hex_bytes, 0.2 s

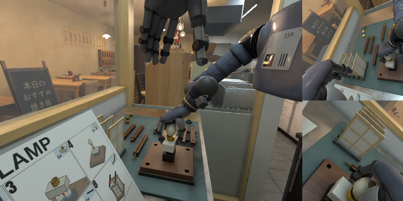R 74 273 510, 0 100 0, -97 0 23, 35, tips 15 21 124, 24 72 125, 6 70 125, -10 41 57, -21 40 52. L 46 -6 288, 0 100 0, 45 0 -89, 96, tips 15 12 123, 21 -106 124, 4 -106 125, -13 -107 122, -28 -104 102. Base. Camera 380, 1 24 97, 100 -2 0

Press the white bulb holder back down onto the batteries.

7FD7FE8177FE7FF6CCC8F800800800800800800800800800800800800800800800800800800800800800000800800800800800800800800800800800800800800800800800800
